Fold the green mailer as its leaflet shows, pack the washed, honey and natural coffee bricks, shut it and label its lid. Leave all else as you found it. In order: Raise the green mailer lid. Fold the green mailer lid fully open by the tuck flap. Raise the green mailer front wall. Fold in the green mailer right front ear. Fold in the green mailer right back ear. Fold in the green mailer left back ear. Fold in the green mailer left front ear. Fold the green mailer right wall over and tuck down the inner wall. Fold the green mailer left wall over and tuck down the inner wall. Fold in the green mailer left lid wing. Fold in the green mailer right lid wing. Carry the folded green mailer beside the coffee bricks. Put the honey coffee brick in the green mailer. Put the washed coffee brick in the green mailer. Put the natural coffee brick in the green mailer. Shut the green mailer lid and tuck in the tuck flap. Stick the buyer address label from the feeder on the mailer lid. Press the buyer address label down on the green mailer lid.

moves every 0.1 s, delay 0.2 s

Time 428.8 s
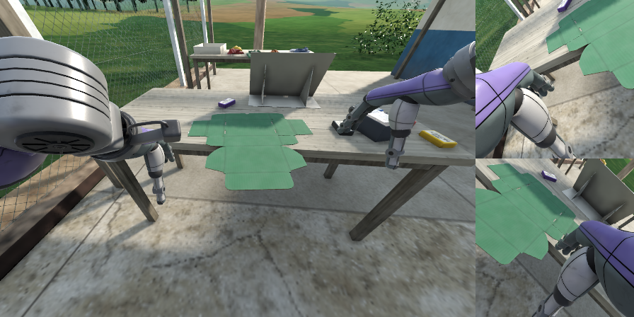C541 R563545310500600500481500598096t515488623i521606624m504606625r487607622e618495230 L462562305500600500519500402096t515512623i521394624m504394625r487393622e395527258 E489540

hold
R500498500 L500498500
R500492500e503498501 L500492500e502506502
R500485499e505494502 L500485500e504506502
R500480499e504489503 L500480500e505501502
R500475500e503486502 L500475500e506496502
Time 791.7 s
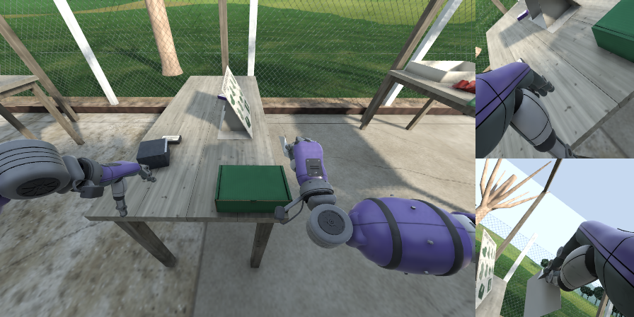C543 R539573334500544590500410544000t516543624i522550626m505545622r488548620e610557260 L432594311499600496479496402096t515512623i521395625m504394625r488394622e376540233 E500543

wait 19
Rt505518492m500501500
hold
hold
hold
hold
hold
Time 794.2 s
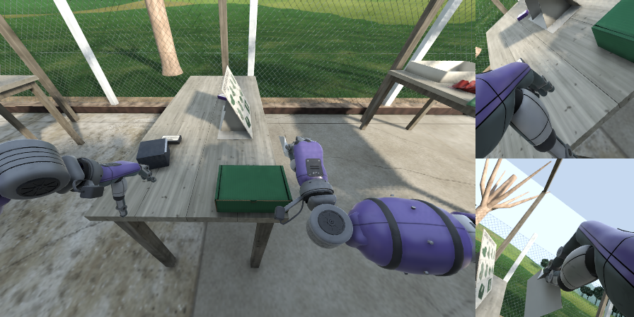C543 R539573334500544590500410544000t516543624i523550626m505546622r488548620e610557260 L432594311499600496479496402096t515512623i521395625m504394625r488394622e375540233 E500543

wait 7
R494502498500503499500 L514500507499508500500
R488504495500505499500 L528499514498516500500
R485506495500506499500 L534499517497520500500
R485505495500506499500 L535500517497520501500
R486504495500506499500 L534500516498519501500
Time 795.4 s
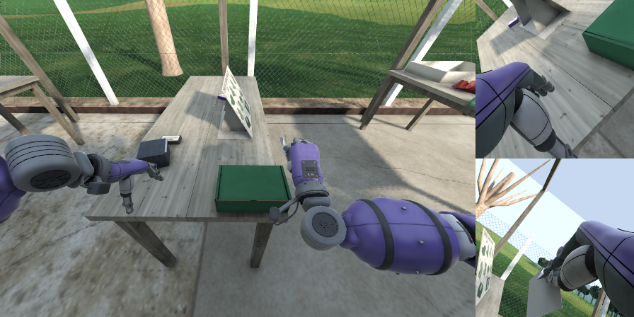C543 R537574333504544590501410544000t516543624i523550626m505546622r488548620e607560263 L437594313499600495468495405096t515512623i521395625m504394625r488394622e377545239 E500543

R486505495500506499500 L535499516498519500500
R485505495500507498500 L535499516498520500500
R485505495500507498500 L535499517498520500500
R485504495501506499500e477521504 L534499517498519500500
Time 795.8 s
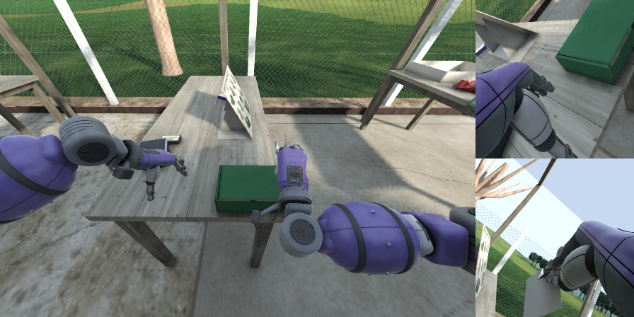C543 R531576331513544589503410544000t516543624i523550626m505546622r488548620e599566268 L452594320496600492443491419096t515512623i521395625m504394625r488394622e386555254 E500543

R486504495501506499500e477524499 L534499516498519500500
R486505494500506499500e476525497 L535499516498520500500
R486505495500506498500e476524496 L534499516498519500500
R485505495500506498500e475523494 L534500516498519500500
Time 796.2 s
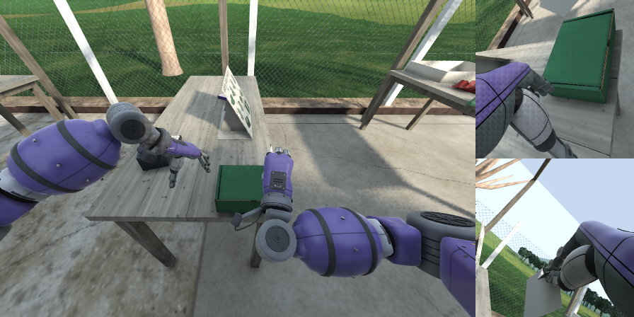C543 R525578329522543588506410543000t516543624i523550626m505546622r488548620e588575271 L467593327493599490421488439096t515512623i521395625m504394625r488394622e398559269 E500543

R486505495500506499500e476521493 L532499515498518500500
R492503497e485513495 L520499510499512500500
hold
R499499500 L500500500
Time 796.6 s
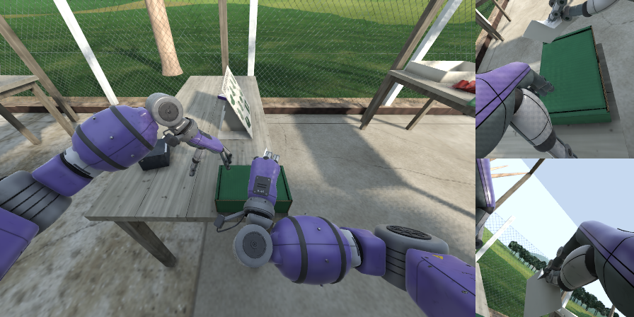C543 R519580326531542585508410542000t516543624i523550626m505546622r488548620e578585268 L481593334490599488408486464096t515512623i521395625m504394625r488394622e413559281 E500543

hold
hold
L500500500
hold
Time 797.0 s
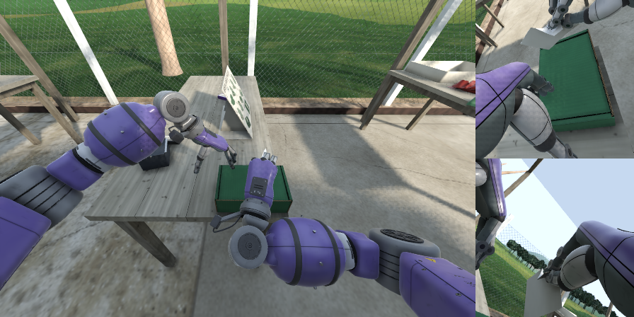C543 R518580326532542585508410542000t516543624i523550626m505546622r488548620e577586268 L483593335490599489406487468096t515512623i521395625m504394625r488394622e415559283 E500543

hold
Rt499493501i500504501m500507503r500504500
Rt499490501i499504501m500506502
Rm500506501r500504500
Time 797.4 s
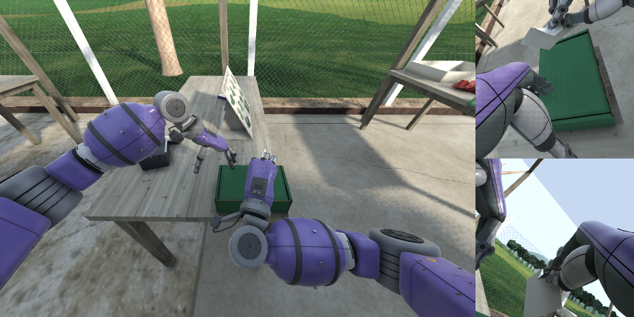C543 R518580326532542585508410542000t516543624i523550626m505546622r488549620e577586268 L483593335490599489406487467096t515512623i521395625m504394625r488394622e415559283 E500543

Rt499489501i499504501m500505501r500505500
Rt499493501i500504501m500506502r500505501
Rt500499501i501504501m500506502r500506501
Rt501507500i501504501m500503501r499506501
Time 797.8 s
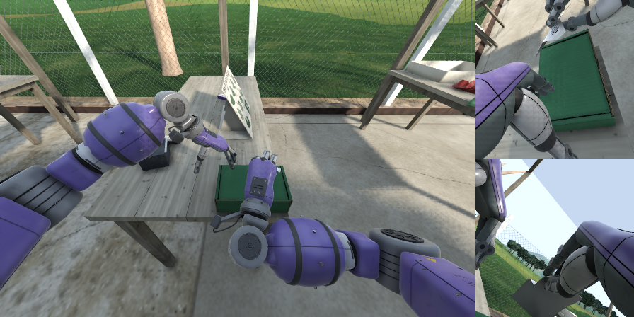C543 R518580326532542585508410542007t514532625i521555627m505554624r488554620e577586268 L482593335490599489406487467096t515512623i521395625m504394625r488394622e415559283 E500543

Ri501503500
Rt501506499
hold
Ri500498500
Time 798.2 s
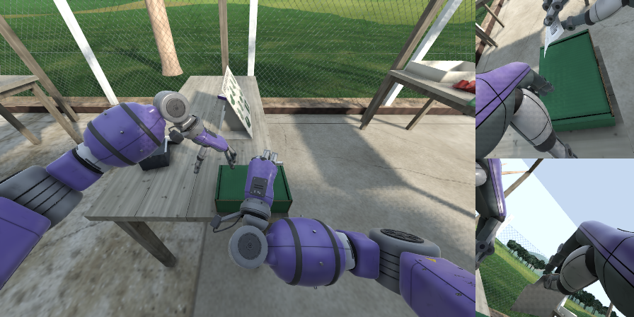C543 R518580326532542585508410542007t515536625i522559627m505558626r487561621e577586268 L482593335490599489406487467096t515512623i521395625m504394625r488394622e415559283 E500543

hold
hold
Ri500501500
Ri500502500
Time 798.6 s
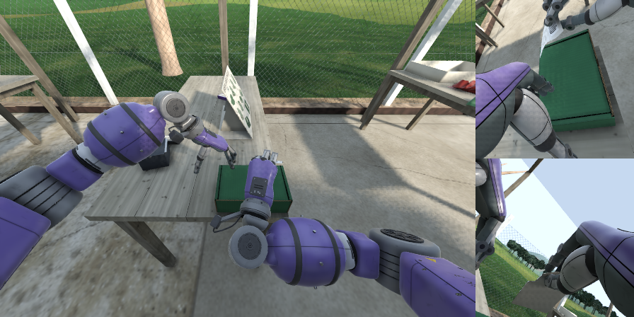C543 R518580326532542585508410542005t516538625i523557627m505558626r487561621e577586268 L482593335490599489406487467096t515512623i521395625m504394625r488394622e415559283 E500543

hold
Ri500499499
hold
Ri500499500
hold
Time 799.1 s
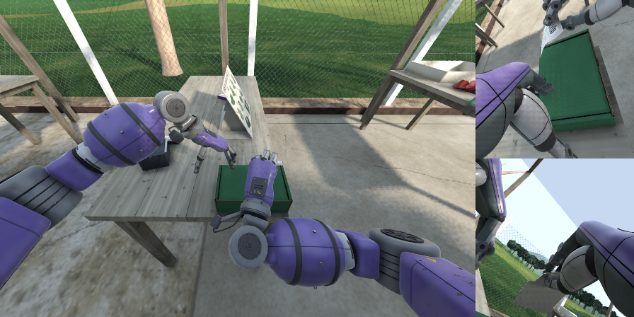C543 R518580326532542585508410542005t516538625i522557627m505558626r487561621e577586268 L482593335490599489406487467096t515512623i521395625m504394625r488394622e415559283 E500543

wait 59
R496504500500494500500e506503493
R492507501500489500500e512504487
R491508501500486500500e515500489
R490507502500485500500
R490507502500485500500
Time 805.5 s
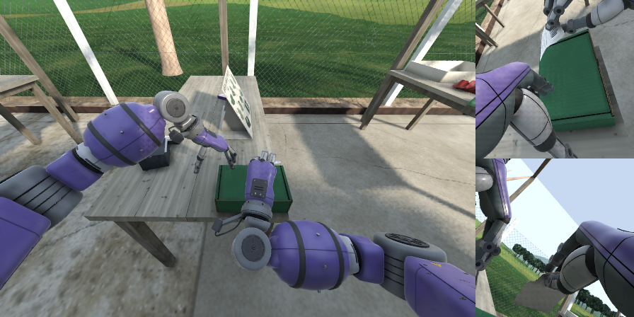C543 R517581326525542587504410543005t516538625i523558627m505558626r487561621e579587265 L483593335490599489406487467096t515512623i521395625m504394625r488394622e415559283 E500543

R491506502500486500500
R495504501500491500500
hold
hold
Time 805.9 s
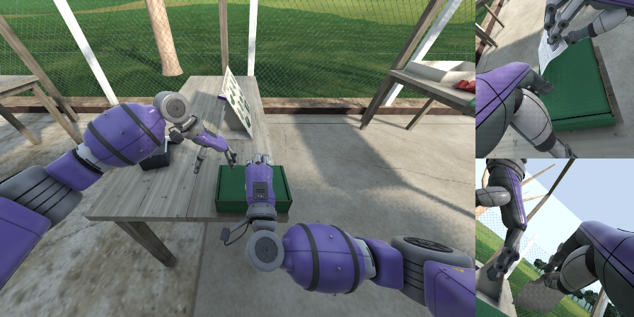C543 R512584327506542590495410543005t516538625i523558627m505558626r487561621e585585263 L482593335490599489406487467096t515512623i521395625m504394625r488394622e415559283 E500543

R500500500
hold
hold
hold
hold
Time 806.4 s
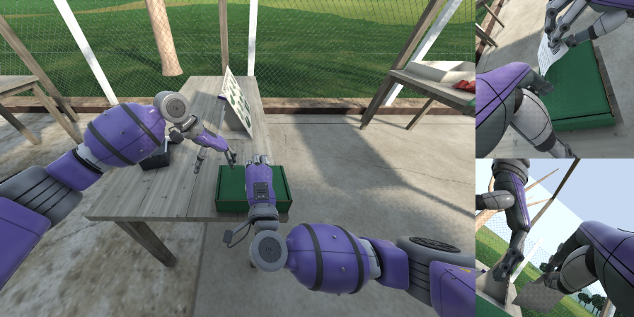C543 R511585327504542591494410543005t516538625i523558627m505558626r487561621e587584263 L482593335490599489406487467096t515512623i521395625m504394625r488394622e415559283 E500543

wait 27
R500506501
R501512500
R501514498
R500513497
R500511495e499502498
R500511494e499502498
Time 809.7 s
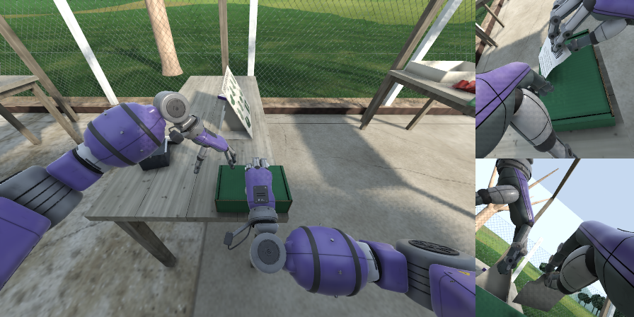C543 R512589327504542591494410542005t516538625i523558627m505558626r487561621e586585262 L482593335490599489406487467096t515512623i521395625m504394625r488394622e415559283 E500543

R500511494e499503497
R500511495
R500512495
R500512495
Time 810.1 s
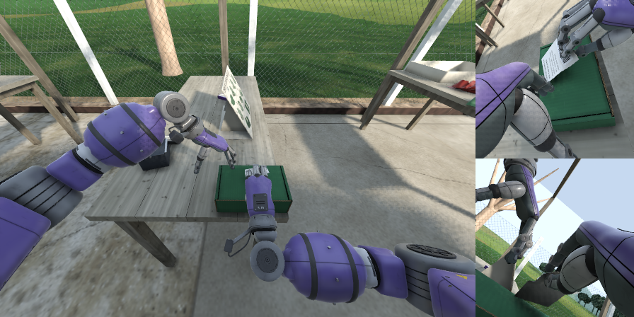C543 R511593325504542591494410542005t516538625i523558627m505558626r487561621e586586261 L482593335490599489406487467096t515512623i521395625m504394625r488394622e415559283 E500543

R500512496
R500512497
R500511498
R500510498
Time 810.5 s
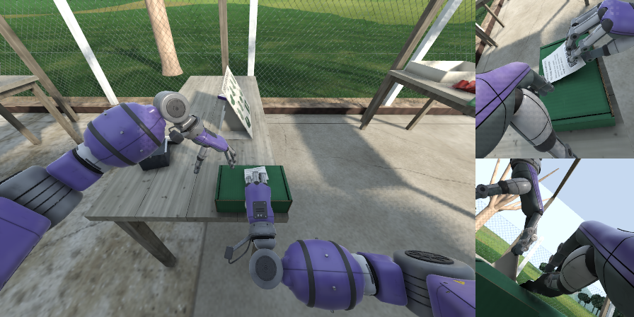C543 R512598323504542591494410542005t516538625i523558627m505558626r487561621e586588259 L482593335490599489406487467096t515512623i521395625m504394625r488394622e415559283 E500543

R500506499
hold
hold
hold
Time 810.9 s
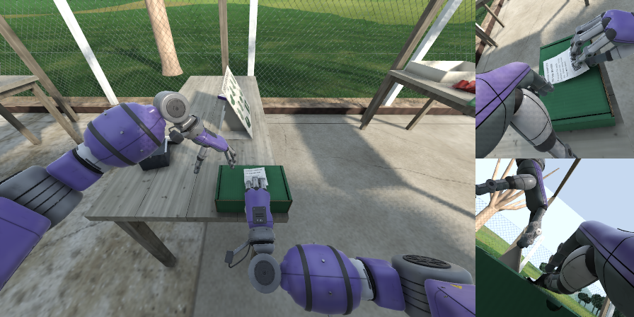C543 R511602322504542591494410542005t516538625i523558627m505558626r487561621e585589257 L482593335490599489406487467096t515512623i521395625m504394625r488394622e415559283 E500543

hold
hold
hold
hold
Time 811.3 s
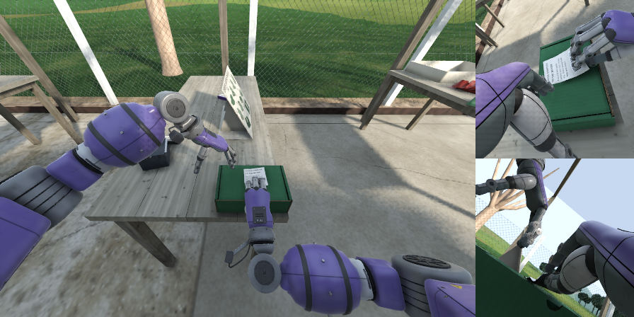C543 R511602322503542591494410542005t516538625i523558627m505558626r487561621e585589257 L482593335490599489406487467096t515512623i521395625m504394625r488394622e415559283 E500543

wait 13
R499501499500501500500 L510501500
R499501499500503500500 L521503500
R499500500500504500500 L526503500500500501500
R499499500500504500500 L525503500
R498500500500504500500 L525503500
